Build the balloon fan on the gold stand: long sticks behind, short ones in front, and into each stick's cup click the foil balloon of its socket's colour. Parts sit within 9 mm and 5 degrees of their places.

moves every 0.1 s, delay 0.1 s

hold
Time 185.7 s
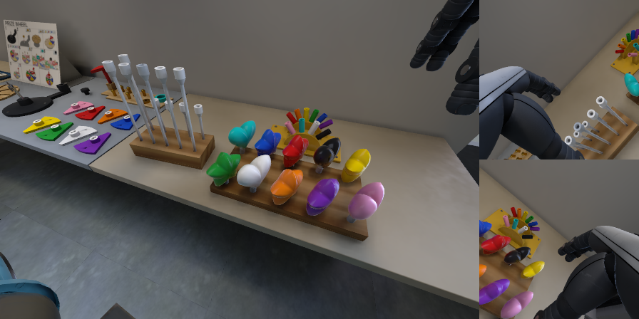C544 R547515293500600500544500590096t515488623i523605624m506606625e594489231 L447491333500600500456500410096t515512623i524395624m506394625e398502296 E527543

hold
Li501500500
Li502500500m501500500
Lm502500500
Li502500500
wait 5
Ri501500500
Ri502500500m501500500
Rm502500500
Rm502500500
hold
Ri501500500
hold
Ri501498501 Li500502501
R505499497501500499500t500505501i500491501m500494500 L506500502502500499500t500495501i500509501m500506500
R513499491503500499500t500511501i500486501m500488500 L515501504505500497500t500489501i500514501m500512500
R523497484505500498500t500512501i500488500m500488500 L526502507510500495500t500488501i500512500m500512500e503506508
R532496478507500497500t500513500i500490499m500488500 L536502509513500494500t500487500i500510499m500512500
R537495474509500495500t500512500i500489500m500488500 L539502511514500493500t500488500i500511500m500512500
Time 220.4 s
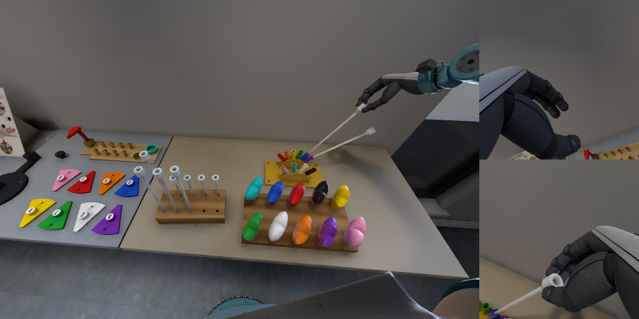C548 R595577373454589505508499600011t515533624i524559626m506560625e626539275 L400492323492594534522535409036t515479624i524428625m507428625e381515255 E487548

R497505501500500501500
R497505500
R498505500
R498505500
R497505500
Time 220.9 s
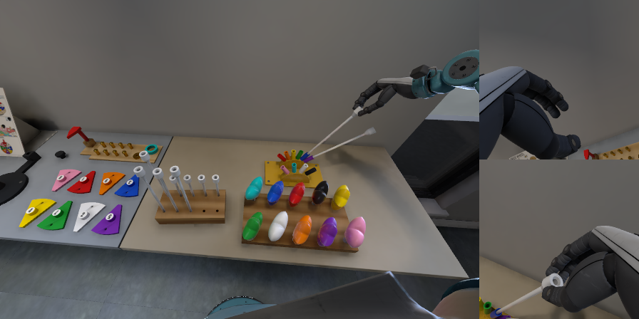C548 R594580373453588505508499600011t515533624i524559626m506560625e626540275 L400492323492594534522535409036t515479624i524428625m507428625e381515255 E487548

R497505500
R497505500
R497505500
R498505501
R498504501
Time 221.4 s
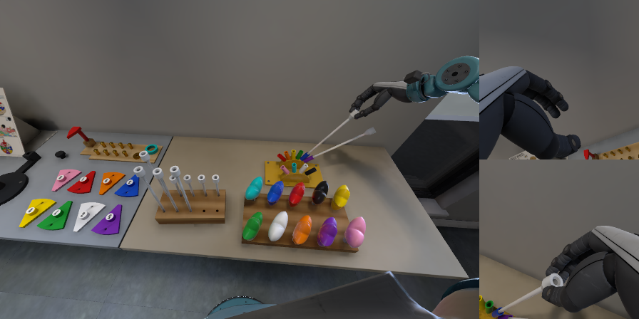C548 R592583373453588505508499600011t515533624i524559626m506560625e626540275 L400492323492594534522535409036t515479624i524428625m507428625e381515255 E487548

R499502500
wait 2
Rt501513496
Rt501506498i499496499m500497499
Rt500499500i500501500m500501500
hold
Rt500499500i500502500m500502500
Rt500499500i500502500m500502500
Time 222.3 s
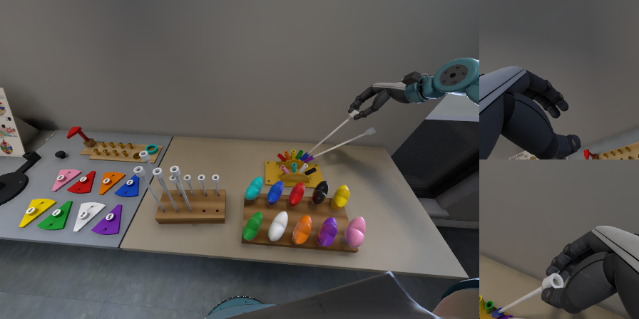C548 R592583373453588505508499600015t515531624i524560626m506561625e626540275 L400492323492594534522535409036t515479624i524428625m507428625e381515255 E487548

Rt500497500i500503500m500503500
Rt500491500i500511500m500510500
hold
Rt500495500i500507500m500506501
hold
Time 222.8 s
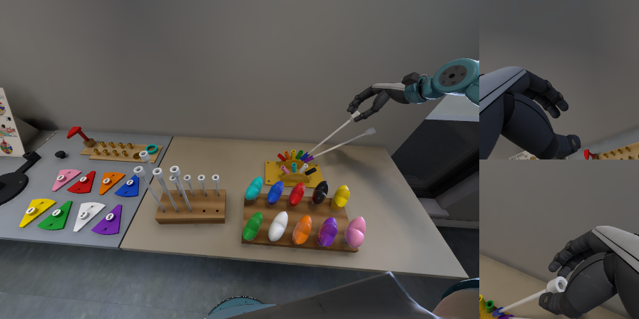C548 R592583373453588505508499600033t515523624i524570626m507571625e626540275 L400492323492594534522535409036t515479624i524428625m507428625e381515255 E487548

hold
hold
R503494500
R508485499
R506479498
R499476496500500499500
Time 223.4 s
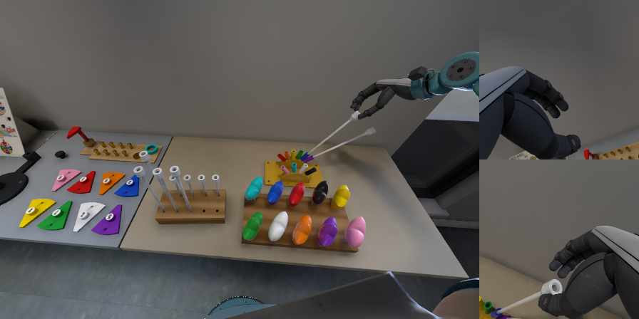C548 R594579373453588505508499600034t515522624i524571626m507571626e626540275 L400492323492594534522535409036t515479624i524428625m507428625e381515255 E487548

R484478492500500497500t500499500i500501500m500501500
R469482487500500496500
R457488484499500495500
R451493482499500495500
R448496481500499495500
